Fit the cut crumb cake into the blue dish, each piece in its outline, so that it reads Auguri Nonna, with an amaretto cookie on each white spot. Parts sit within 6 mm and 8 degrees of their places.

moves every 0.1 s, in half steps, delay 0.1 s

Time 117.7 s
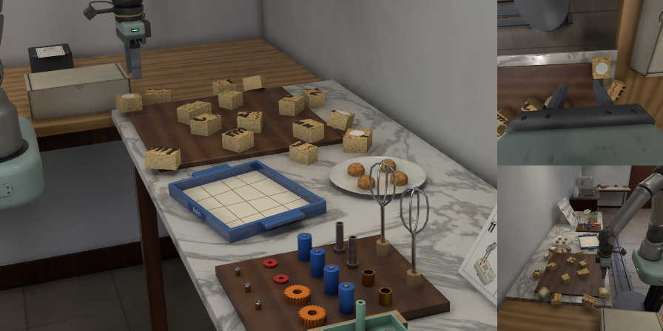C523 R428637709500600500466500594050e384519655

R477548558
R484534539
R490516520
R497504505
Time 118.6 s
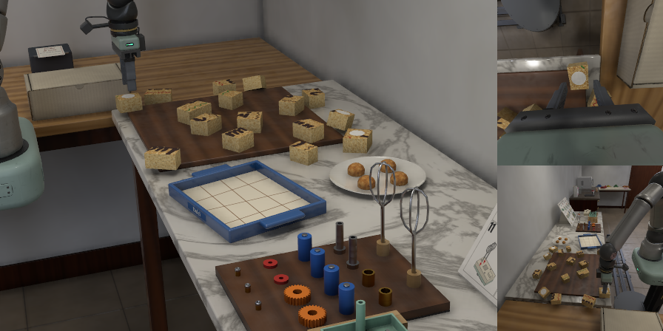C523 R423647721500600500466500594050e385526667

R498528495500498500500
R497538496
R499534497
R500520500
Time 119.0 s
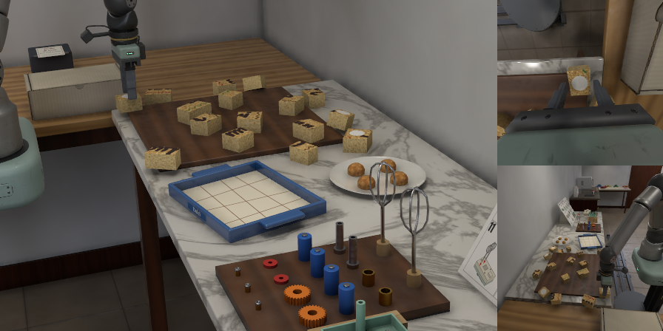C523 R423653720500600500465500594050e387528669

hold
hold
R500500500500500500490
hold
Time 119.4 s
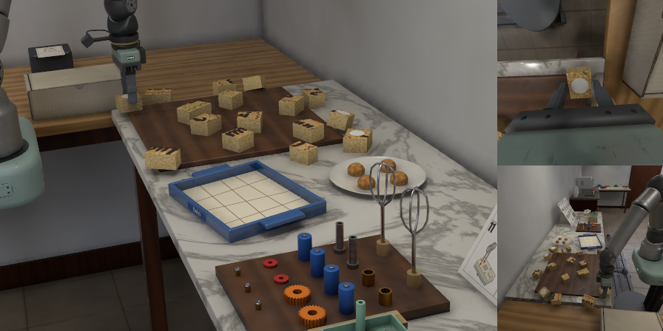C523 R423654720500600500465500594050e387529671

hold
hold
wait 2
R502474496
R507448490500502500500
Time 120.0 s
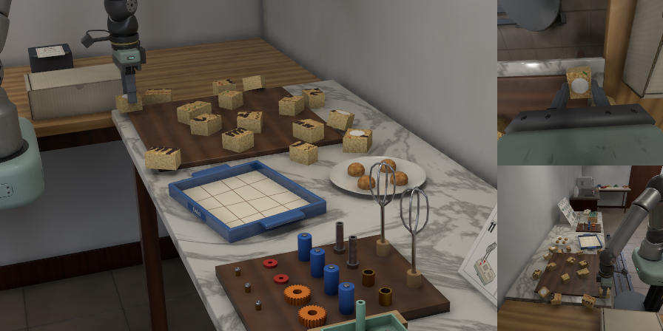C523 R423654720499600500465500594042e387529671

R525444461500510500500
R544456432500518500500
R556470416500524500500
R558486412500526500500
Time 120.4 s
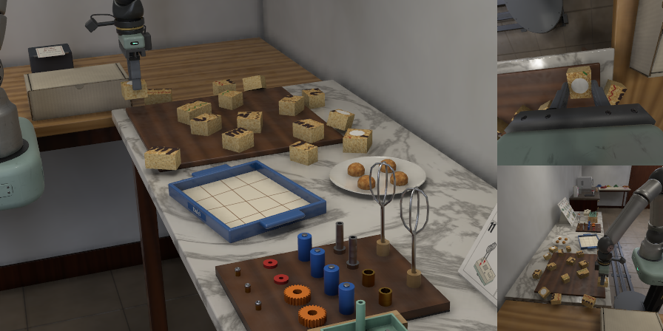C523 R429643710500600500475499597042e386523661

R558496411498526499500
R559498409498526499500
R559500409500526500500
R559500409500524500500
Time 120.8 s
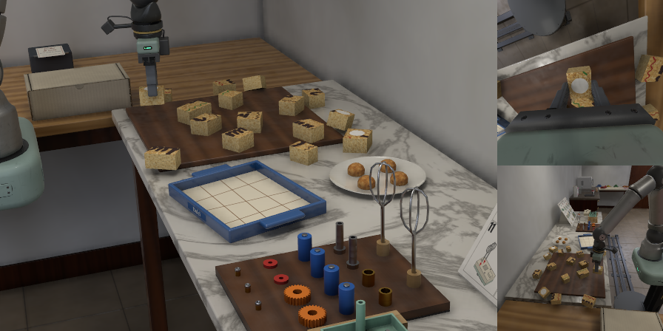C523 R441642692500600500492500600042e390520653

R559500409500524500500e520500481
R559500411500526500500
R559500411500526500500
R559500409498526499500
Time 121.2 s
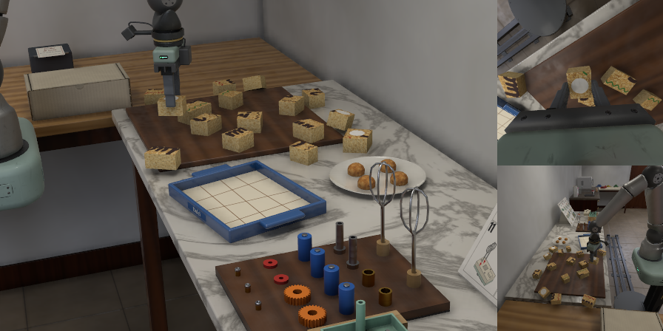C523 R456642669500600501514499599042e395519648

R559500409498526499500
R559500411500524500500
R559500411500524500500
R560500411500526500500
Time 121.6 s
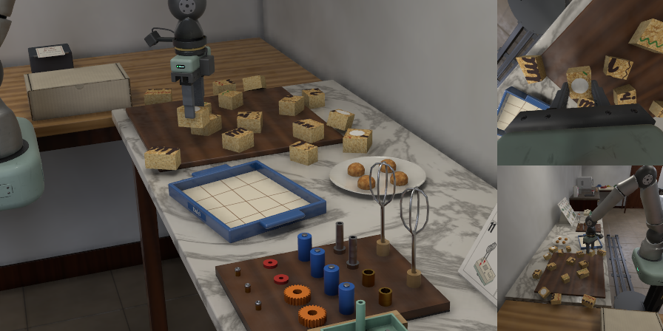C523 R469642649500600501533500594042e403521644

R559500411500526500500
R559500409498524499500
R559500409498524499500
R560500411500526500500
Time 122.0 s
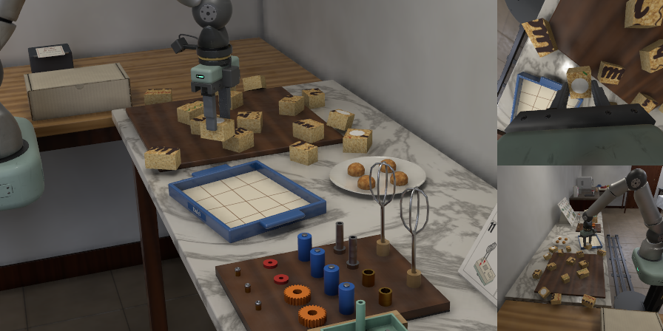C523 R482642629500600500550500586042e413524640

R559500409500526500500
R559500409500526500500
R559500411500526500500e553536477
R559500411501524498500e551538476
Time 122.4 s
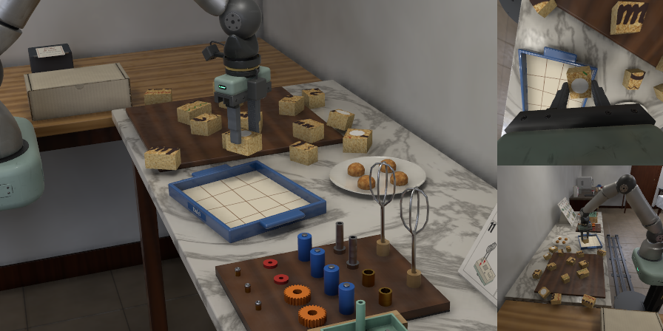C523 R495642609499600501567500574042e425531634

R559500411499524497500e551540467
R559500409498526499500
R559502411500524500500
R557506414500522500500
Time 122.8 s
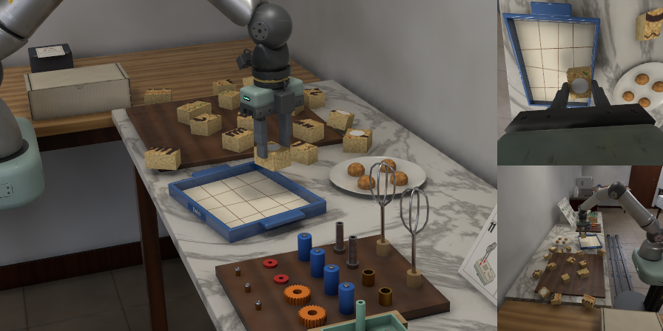C523 R509642589500600501580500560042e436540627

R545512430500514500500
R532516451499506497500
R517510475499502497500
hold
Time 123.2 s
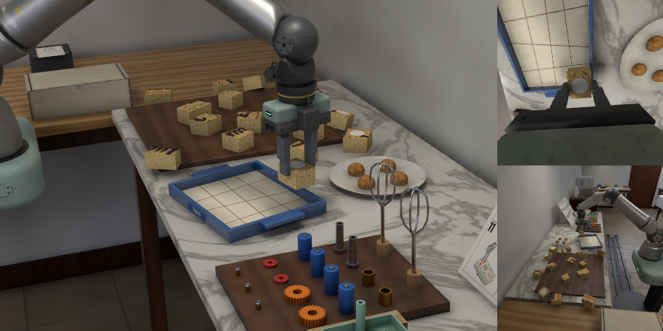C523 R517644575500600501585500553042e445550617

hold
R502508501
R503516499
R502520501
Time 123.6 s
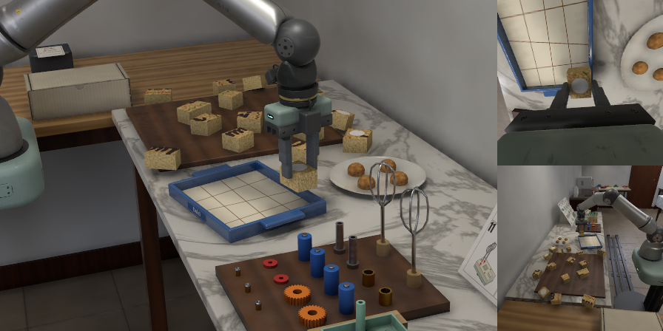C523 R518646575500600501585500553042e446551617

R500522500
R500520500
R500518500
R500518500
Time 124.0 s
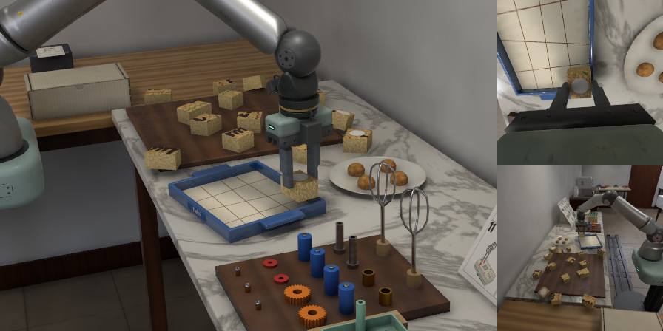C523 R518650575500600501585500553042e447553616

R503520499
R503520499
R503516499
R503512499
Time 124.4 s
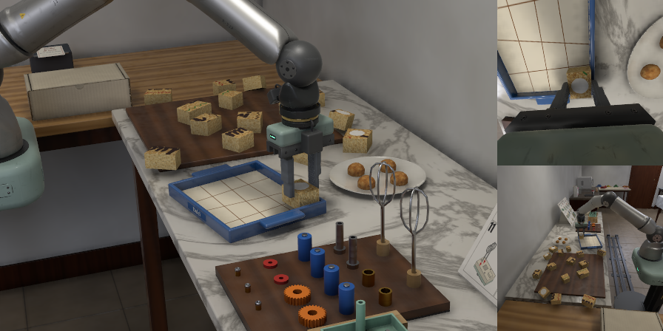C523 R518655575500600501585500553042e449556616

R503508499
hold
R500502500
hold
R500500500500500500508
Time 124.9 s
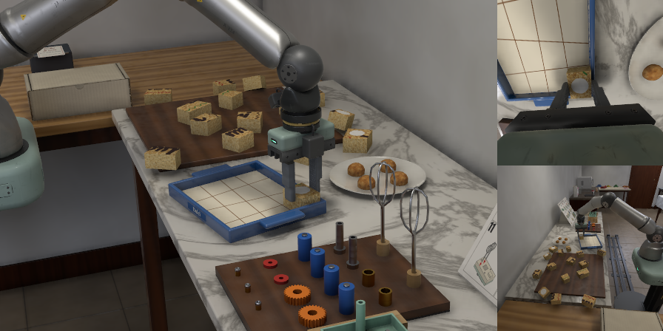C523 R519656575500600501585500553042e450557616

hold
hold
hold
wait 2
R498478508500498500500
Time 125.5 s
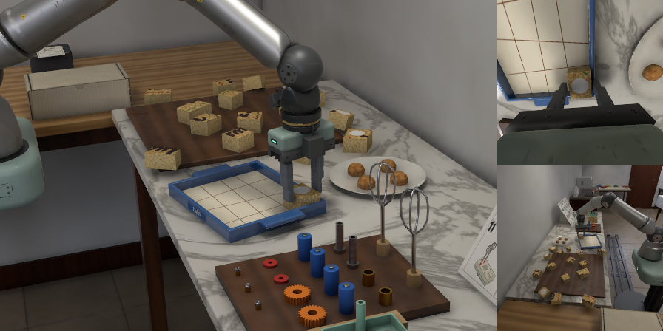C523 R519656575500600501585500553050e450557616

R494458522500492500500
R488458548500472500500
R484470570500450500500
R483482583500438500500e470462539
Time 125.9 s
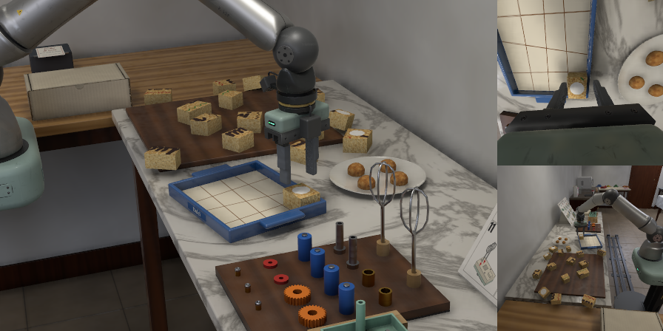C523 R517649582500600501576499565050e446551619

R480490584500436500500
R482494584500436500500
R480496584500434500500
R480498584500436500500
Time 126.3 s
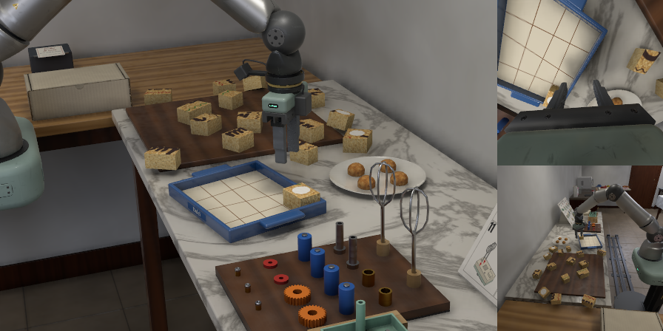C523 R513646601501600500536499593050e440543626

R482498584500436500500
R482496584500436500500
R479498585499436502512
R480498584500436500500
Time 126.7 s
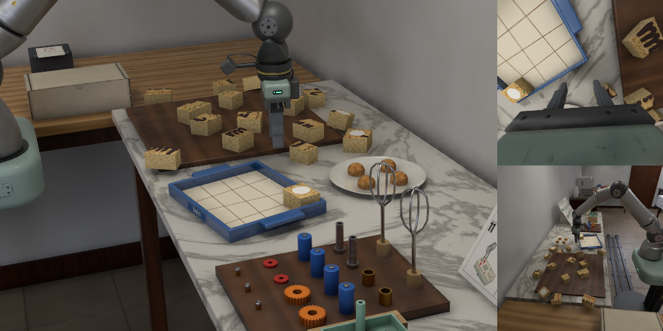C523 R508646620500600500486500599050e434538630

R483498583500436500500
R483496583500436500500
R480498584500436500500
R480498584500436500500
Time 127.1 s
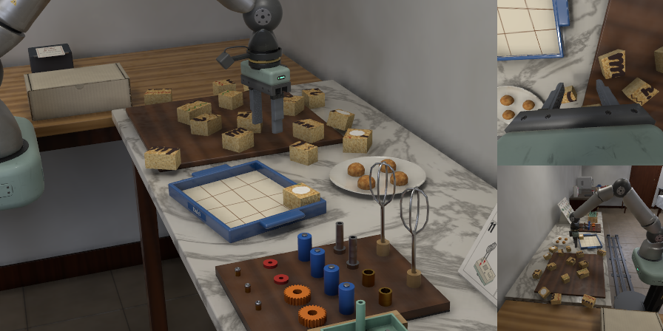C523 R504645638501600500440500580062e430535634

R480498584500436500500
R482498584500436500500
R482498584500436500500
R482500584500438500500
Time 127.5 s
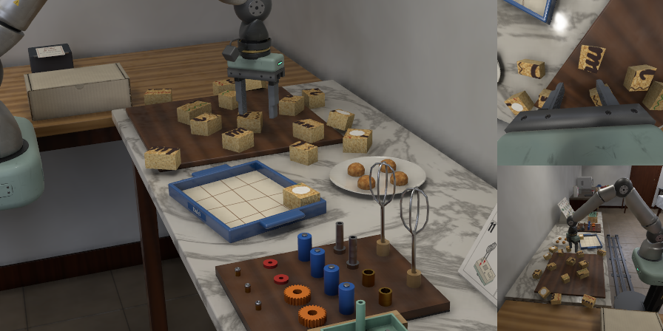C523 R500645657501600500409501542062e428534638

R480504584500442500500e496508527
R484508570500462500500e500510529
R487510554500486500500e502510523
R493508528e502506514
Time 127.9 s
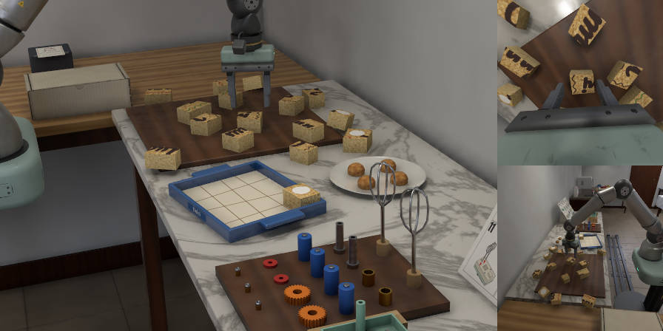C523 R496646674501600500400501508062e427536643

R498504508502500501500
hold
R500500500500500500500
R498504499
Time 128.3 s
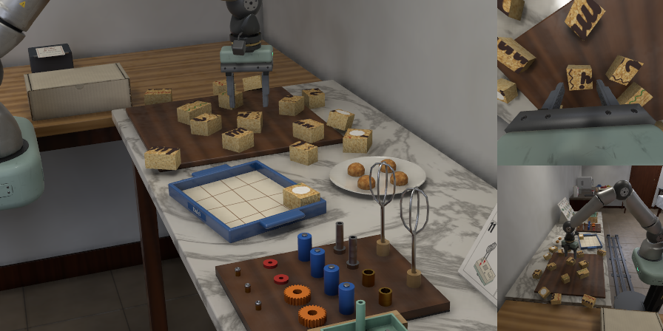C523 R495647676500600500400500507062e428537645

R500520496
R501534494499500502500
R500536496
R499528497
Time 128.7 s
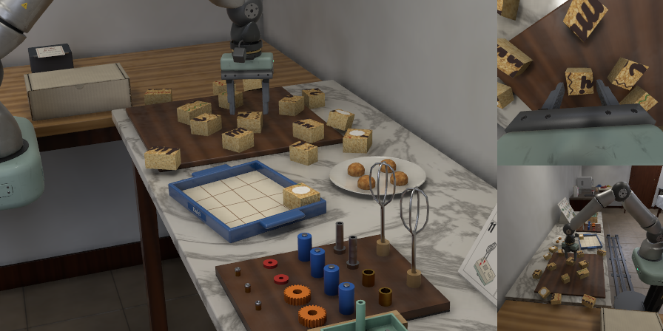C523 R495652675500600500400500507062e429538646

R500514500
hold
hold
R500500500500500500490
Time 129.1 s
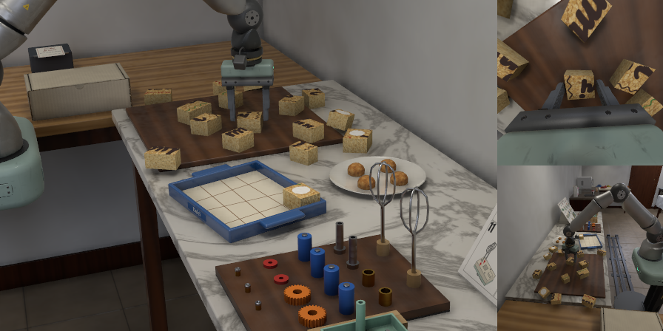C523 R495655675500600500400500507062e431540646

hold
hold
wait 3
R499476497
R501454489500502500500
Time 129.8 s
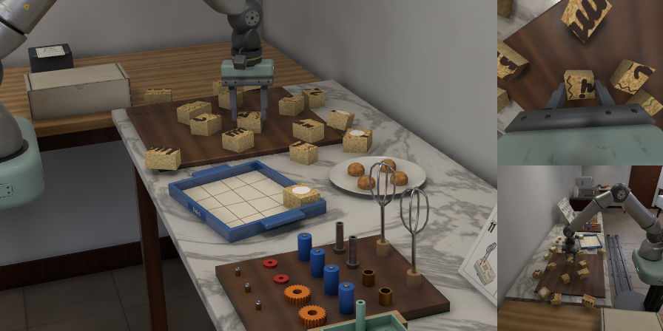C523 R495655675500600500400500507053e431540646

R504446460500510500500
R508452428500520500500
R510466409500524500500
R512484401500526500500
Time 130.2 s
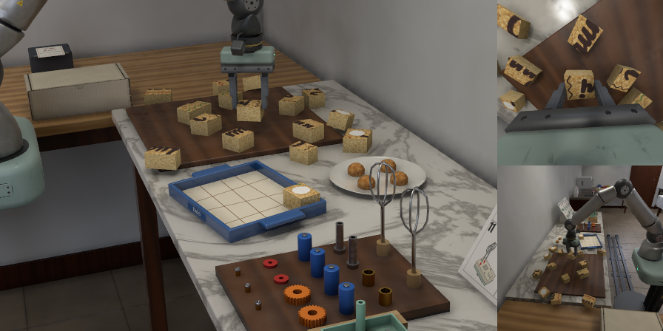C523 R496644666500600500401500515053e427534641

R514496398500528500500
R511498399500528500500
R511500399500528500500
R511500399500528500500
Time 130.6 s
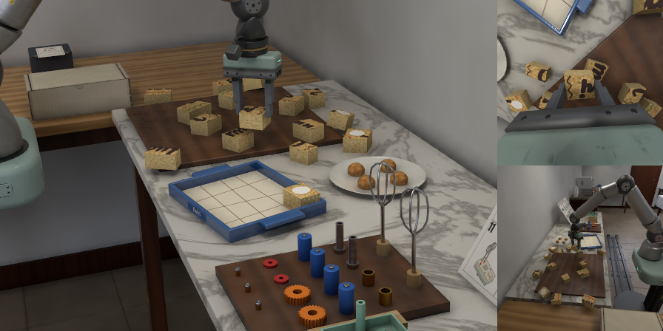C523 R498642647500600500405500532053e426531632

R512500397499528502500
R511498399499528502500e509504473
R511500399498528499500
R511500399498526499500
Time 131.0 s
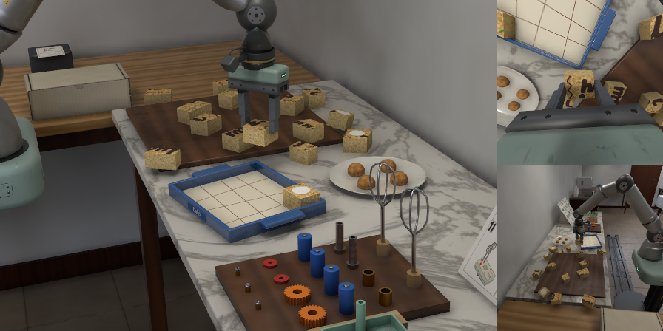C523 R501642621499600500416499554053e428532624

R511500399500526500500
R512500397500528500500
R511500399500528500500
R513500400500528500500
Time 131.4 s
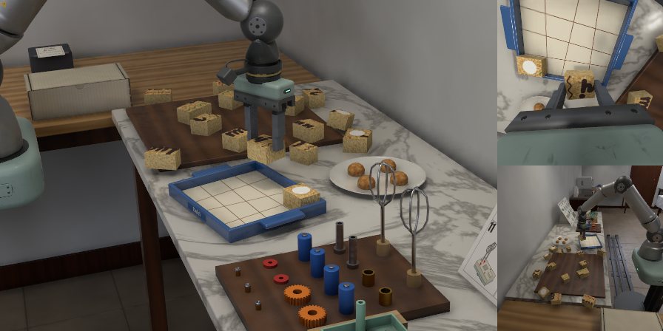C523 R504642599499600500429500571053e431534616

R511502399498526499500
R511506403498524499500
R508512424500514500500
R505516447500504500500
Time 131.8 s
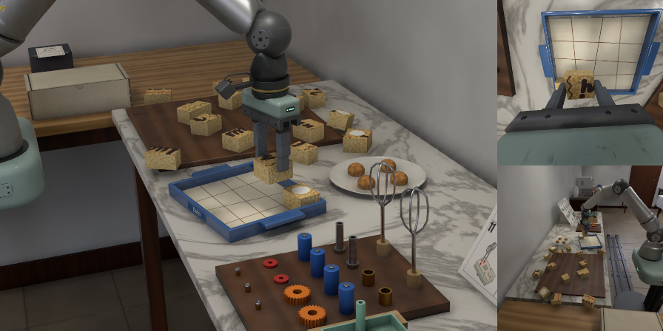C523 R506642579499600500443500582053e435538607

R503510475
hold
R500498500
hold
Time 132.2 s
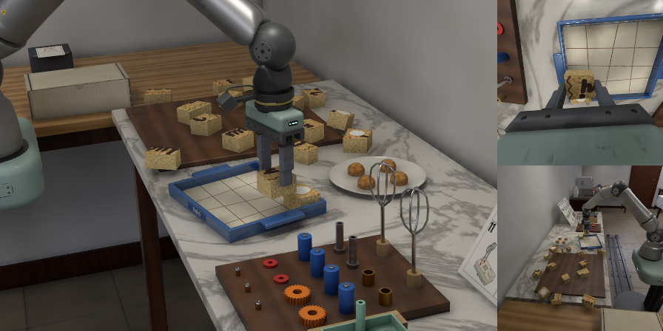C523 R507645569499600500447500585053e437541603

R500500500
hold
R500504500500502500500
R502510501
R503516499
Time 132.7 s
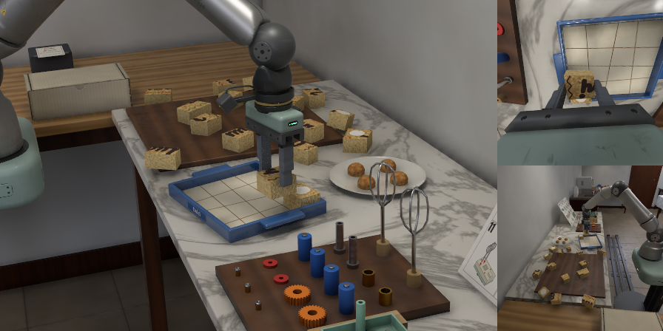C523 R507645569499600500447500585053e437541603

R502522501
R500522500
R500520500
R502518501
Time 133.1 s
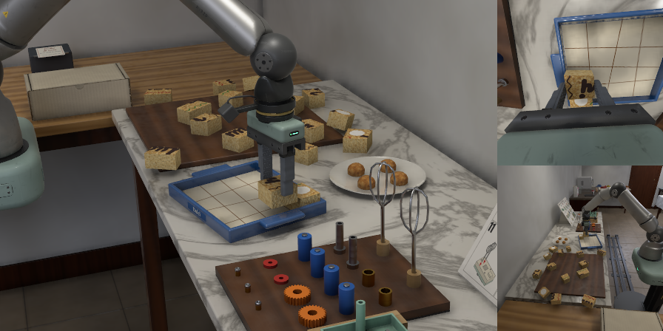C523 R507650569499600500447500585053e439543603

R503518499
R503518499
R503518499
R503516499
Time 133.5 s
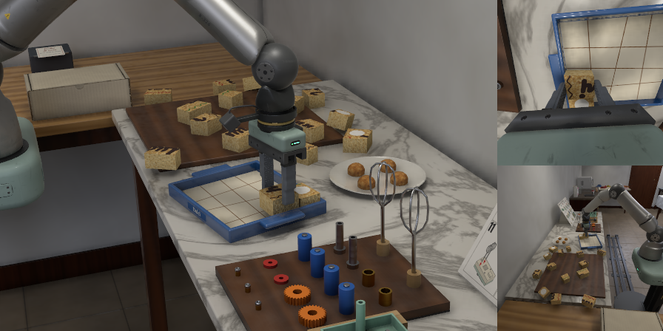C523 R508654569499600500447500585053e440545602

R503510499
R502504501
R500502500
R500502500
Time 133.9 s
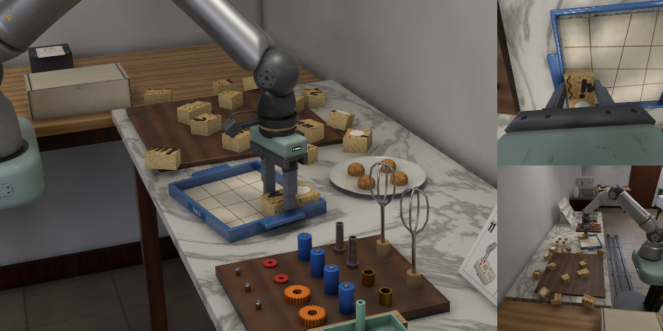C523 R508656569500600500447500585053e441547602

hold
R500500500500500500509
hold
hold
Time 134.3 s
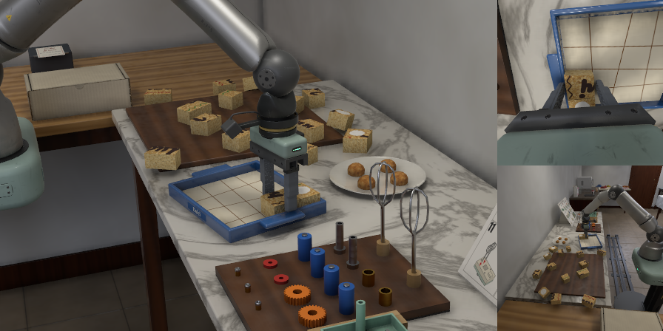C523 R508656569500600500447500585062e441547602

hold
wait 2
R500474500
R501452507
R504454542500506500500e486476533
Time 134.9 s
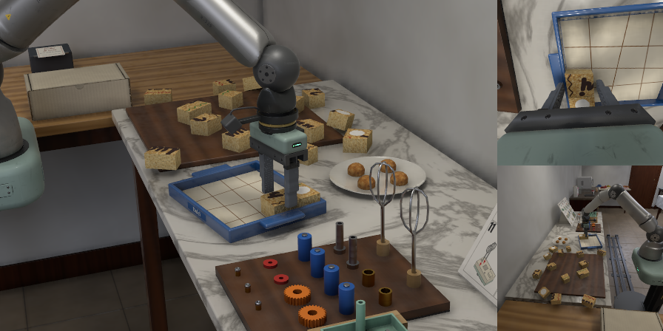C523 R508654569499600500447500585062e441546602

R506472580500512500500e492480554
R509484602500518500500
R508492604500522500500
R510498605500522500500
